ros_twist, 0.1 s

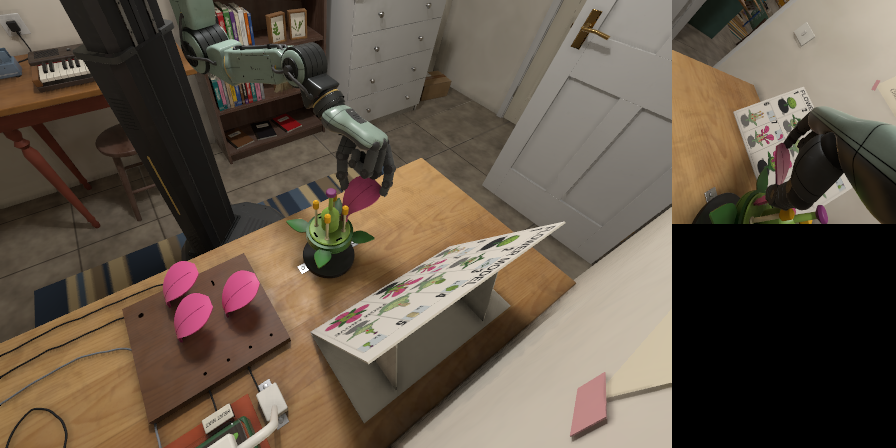R 568 -277 1019, 13 -42 -90, 95 -21 24, 45, tips 18 13 148, 20 100 150, 8 54 76, -13 51 67. Base. Camera 591 -754 1470, -10 62 -78, 98 21 4

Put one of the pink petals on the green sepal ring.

twist: {linear: {x: 0.000, y: 0.000, z: -0.021}, angular: {x: 0.00, y: 0.00, z: 0.00}}
gripper: {position: 0.030}
thumb: {thumb_x: 0.015, thumb_y: 0.002, thumb_z: 0.008}
index: {index_x: 0.000, index_y: 0.000, index_z: 0.000}
middle: {middle_x: 0.000, middle_y: 0.000, middle_z: 0.000}
ring: {ring_x: 0.000, ring_y: 0.000, ring_z: 0.000}
cmd_vel: {linear: {x: 0.000, y: 0.000}, angular: {z: 0.00}}
